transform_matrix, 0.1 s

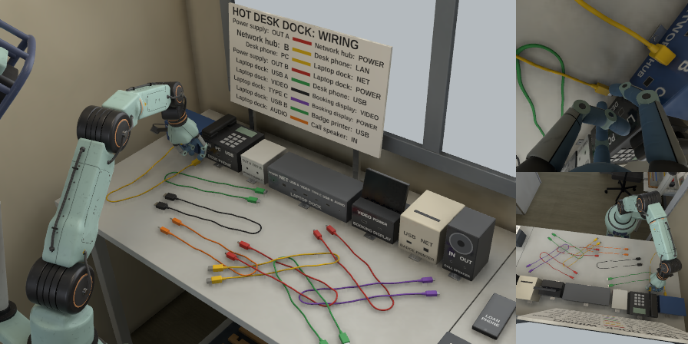R 603 206 33, 23 0 -97, 97 -4 23, 31, tips 0 29 102, 18 10 147, -18 10 147. Base. Camera -504 -1129 1179, 59 56 -58, 65 -75 -7
matrix: 0.041 0.972 0.230 0.603 0.999 -0.041 -0.004 0.206 0.005 0.230 -0.973 0.033; gripper: 0.031; thumb: 0.000 0.029 0.102; index: 0.018 0.010 0.147; middle: -0.018 0.010 0.147
base: 0.000 0.000 0.000

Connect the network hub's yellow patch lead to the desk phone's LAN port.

matrix: 0.034 0.972 0.231 0.599 0.999 -0.033 -0.009 0.205 -0.001 0.231 -0.973 0.030; thumb: 0.000 0.028 0.102
